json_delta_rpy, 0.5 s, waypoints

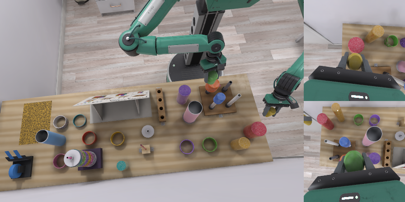R 485 -153 1115, 38 9 -92, 24 -97 0, 50. L 676 152 994, 49 -8 -87, -15 -99 1, 38. Base. Camera 871 -460 1975, -33 -1 -95, 10 99 -4

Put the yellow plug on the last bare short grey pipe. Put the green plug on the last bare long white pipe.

{"right": {"position": {"x": 0.1, "y": -0.6, "z": -0.1}, "grip": 0.45}, "left": {"position": {"x": -165.9, "y": -61.6, "z": -9.1}, "rotation": {"roll": -0.2, "pitch": 0.2, "yaw": -21.0}}, "base": {"forward": 0.1, "left": -0.1, "turn_left": 0.0}}
